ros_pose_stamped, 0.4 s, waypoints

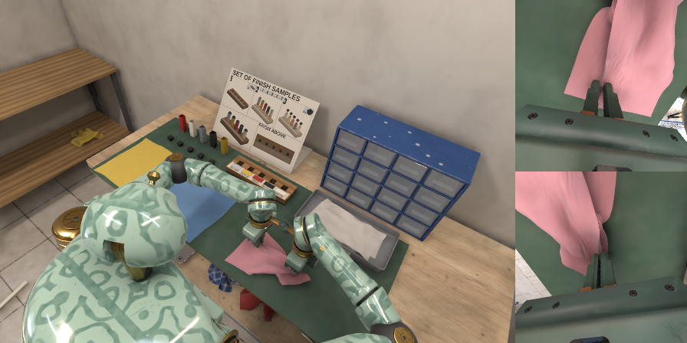R 442 -174 31, 0 -1 -100, 100 0 0, 2. L 443 -22 23, 0 -1 -100, -100 1 0, 9. Base. Camera 8 -300 884, 57 39 -72, 61 -79 5
right_pose: {position: {x: 0.4421, y: -0.1736, z: 0.0307}, orientation: {x: 0.709, y: 0.706, z: -0.002, w: 0.003}}
right_gripper: {position: 0.0023}
left_pose: {position: {x: 0.4435, y: -0.0220, z: 0.0226}, orientation: {x: 0.705, y: -0.710, z: 0.002, w: 0.002}}
left_gripper: {position: 0.0094}
base: {forward: 0.0000, left: 0.0000, turn_left: 0.000}

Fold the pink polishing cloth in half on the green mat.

right_pose: {position: {x: 0.4422, y: -0.1737, z: 0.0306}, orientation: {x: 0.709, y: 0.706, z: -0.002, w: 0.003}}
right_gripper: {position: 0.0035}
left_pose: {position: {x: 0.4388, y: -0.0214, z: 0.0202}, orientation: {x: 0.704, y: -0.710, z: 0.001, w: 0.002}}
left_gripper: {position: 0.0065}
base: {forward: 0.0000, left: 0.0002, turn_left: 0.000}
